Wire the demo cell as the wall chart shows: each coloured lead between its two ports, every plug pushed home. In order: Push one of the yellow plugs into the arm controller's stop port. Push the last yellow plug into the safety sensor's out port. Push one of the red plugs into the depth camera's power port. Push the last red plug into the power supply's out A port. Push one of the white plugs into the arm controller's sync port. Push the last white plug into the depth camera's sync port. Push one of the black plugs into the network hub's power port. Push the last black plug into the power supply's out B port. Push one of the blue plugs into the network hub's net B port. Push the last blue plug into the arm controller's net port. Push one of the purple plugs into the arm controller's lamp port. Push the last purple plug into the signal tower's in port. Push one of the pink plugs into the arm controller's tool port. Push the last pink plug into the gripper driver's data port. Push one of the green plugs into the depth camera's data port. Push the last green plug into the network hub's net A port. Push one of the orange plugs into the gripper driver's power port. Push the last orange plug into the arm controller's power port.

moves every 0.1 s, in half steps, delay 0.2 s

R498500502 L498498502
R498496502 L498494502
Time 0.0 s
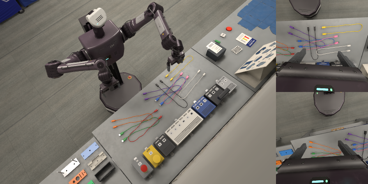C562 R422802408500600500582500557110e348730414 L537798452500600500582500557110e504728520

R498484502e504486498 L498484502e500488492
R498470502e504470498 L498470502e500472494
R498458502e504460498 L496458502e500462492
R496450502e504456500 L496450502e496458490
R498448502e506456502 L498448502e494456490
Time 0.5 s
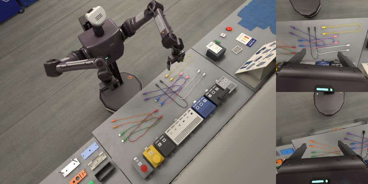C562 R422797408500600500582500557110e348727414 L537793452500600500582500557110e504725520

R498456500e506458500 L498454502e496460490
R498460500e504460498 L498460500e500464492
R500460502e504460498 L498462500e502462492
R498458502e504460498 L498458502e500460492
R498460502e504460498 L498458504e500460494
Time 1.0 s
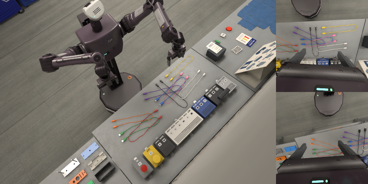C562 R422784408500600500582500557110e348715414 L537780452500600500582500557110e503713520

R498458502e504460498 L498456502e498460492
R498458502e504460498 L498456502e498460492
R498460502e504460498 L496460502e500462492
R498464502e504462498 L496466502e502464494
R498474502e504468494 L498476502e506470494
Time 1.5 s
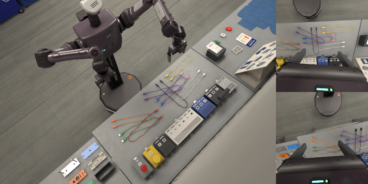C562 R422773408500600500582500557110e348703414 L537768452500600500582500557110e503701520

Re504484496 L498488502
hold
hold
hold
hold
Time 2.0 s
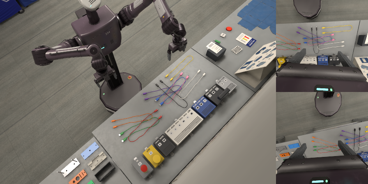C562 R422769408500600500582500557110e348697414 L537765452500600500582500557110e504695520

hold
B503495501
B508486504
B515475508
B520466510
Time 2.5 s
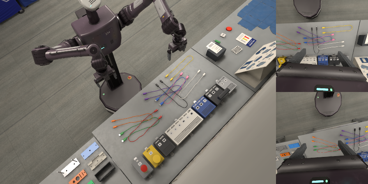C562 R422768407500600500582500557110e347697413 L537764452500600500582500557110e504695520

B525458512
B529452514
B532448516
B532446516
B532447516
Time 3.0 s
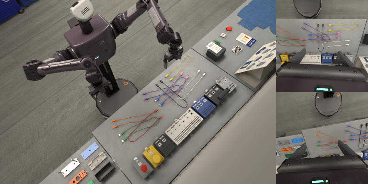C562 R416769384500600500580500561110e342697390 L529764434500600500580500561110e494695502

B531450516
B528454514
B523460512
B518468509
B513478506
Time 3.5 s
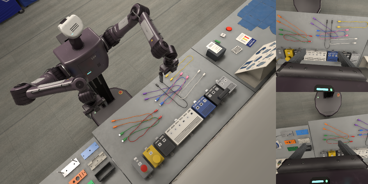C562 R411769355500600500576500565110e337697357 L520764412500600500576500565110e482695479

B507488504
hold
hold
hold
hold
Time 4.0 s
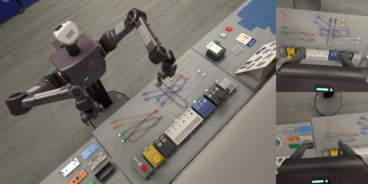C562 R410769347500600500575500567110e335697344 L518764406500600500575500567110e477695470

hold
hold
hold
hold
hold
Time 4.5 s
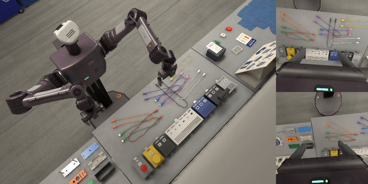C562 R410769347500600500575500567110e335697344 L518764406500600500575500567110e477695469

R494504496500490500496e504492506 L499510512498506500494
R491510488500480502484e499484516 L499526522494514498477
R487516477500464504500e499478522 L502550540490526496500
R483520469500448504472e501484516 L505568558486538495460
R480524463500438504500e502494506 L505580566484544495464
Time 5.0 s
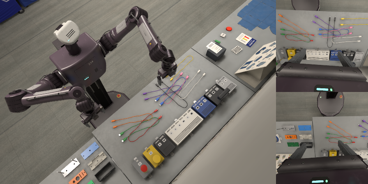C562 R409771345499600500567501575107e334695346 L519769409501600497580501560110e479696474

R478528459500436506484e506500500 L505584568484546495464
R478530457500436506500e508500498 L505586566482546495500
R478530457500434506488e506500498 L505586566482546497481e518628595
R476528457500434506500e506500498 L503586568484546497500e504636580
R476528457500434504491 L503588570484544499492e489624570
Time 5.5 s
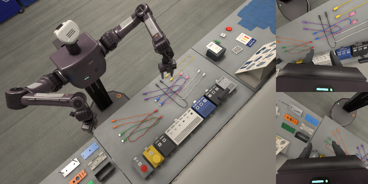C562 R404778334494600498513502599062e334693348 L521792427500598481598504521048e486716504

R476530457498434504500e499516484 L503588570484546501500e477600555
R474530457498436504492 L505588570484546501494
R474530455498436504500e495520482 L505590572484546501500
R476530455496434504494e491524480 L505588570482546501500
R476530457496434504500e485528479 L505590572482546503500
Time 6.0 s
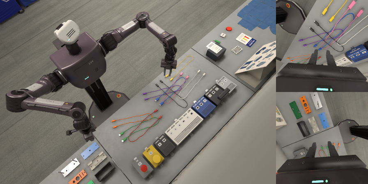C562 R398786322492599493452502588040e333696346 L523817446488594468597505477028e482747522

R476528455496436504496e479532479 L507590572484546503500
R476530455496436502500e473538475 L507584568484544503500e532480461
R474532453494434502500e469536479 L505576562486540505497e540490446
R472532455494434502500e465542480 L500570554488536505500e541504442
R474530455494434502500e461554480 L498560544490530504500e535514446
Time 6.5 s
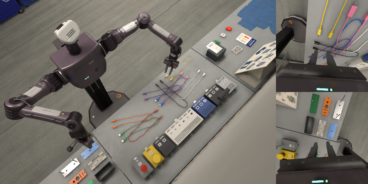C562 R392795310496599485410502543030e327704340 L526839465470588462581502441028e482748522

R478530455494434500500e459556482 L497530522
R476530455494434500500e457562484 L496508506500502500500
R472530455494434500500e456566488 L494502502
R472532455492436500500e462558494
R476530455492438500500e468548499
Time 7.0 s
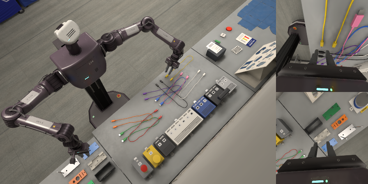C562 R386804297506598481402502481030e314719335 L526850472462585463570500429025e488749513

R480526459494442500500e478540499
R485520471496456500500e486530499
R489512483498472500500
R492504494
R496500498
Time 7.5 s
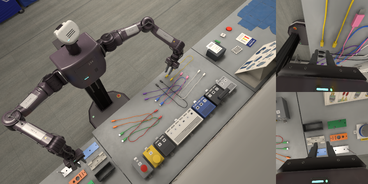C562 R380811286516597481423500436030e306732335 L526850471462585463570500429025e488750513

hold
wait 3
R496498502 L496498502
L494496502
R496498502
hold
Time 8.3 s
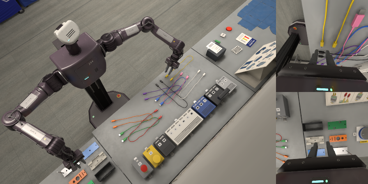C562 R380812286516597482425500434030e305732335 L526850471462585463570500429025e488750513

hold
R498498502500498500500
L498502500
L498508500
R498500500 L498518500
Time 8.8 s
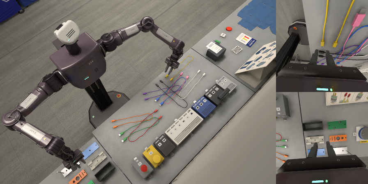C562 R380812286516597482426500433030e305732335 L526850471462585463570500429025e488750513

L496528500
L496532500
L498532500
L498524500500500498500
L498514500
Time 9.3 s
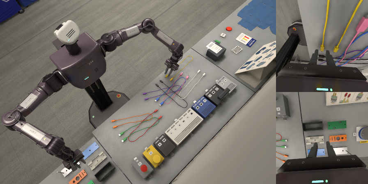C562 R380812286516597482426500433030e305732335 L525857471462585463570500429025e489751511

L498508500500500498475
hold
L498498502500500500500
hold
hold
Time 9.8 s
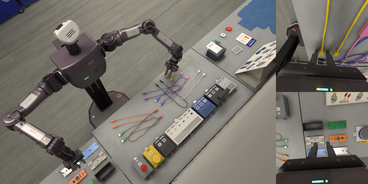C562 R380812286516597482426500433030e305732335 L525860471463585463570500429025e490753509

hold
hold
hold
L498486500502504498500
L500466498506508494500
L501448482509516486500
